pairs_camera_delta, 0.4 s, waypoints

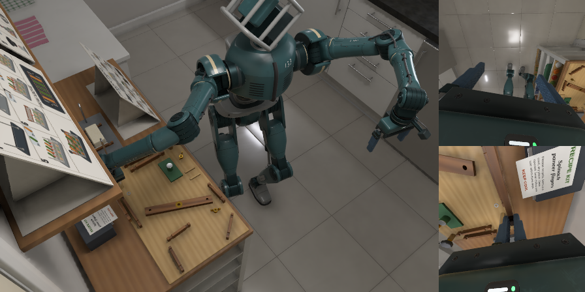R -405 160 1438, -11 46 88, -82 46 -34, 9. L 547 -12 1263, -1 59 81, -93 30 -22, 110. Base. Camera 1403, 1 -59 -81

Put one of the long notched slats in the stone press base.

R: position x=-105 y=-108 z=+77 rotation rx=+0.0 ry=-0.2 rz=+0.1 grip=-9 | L: position x=+0 y=+0 z=+0 | base forward=+0 left=+0 turn_left=+0.0
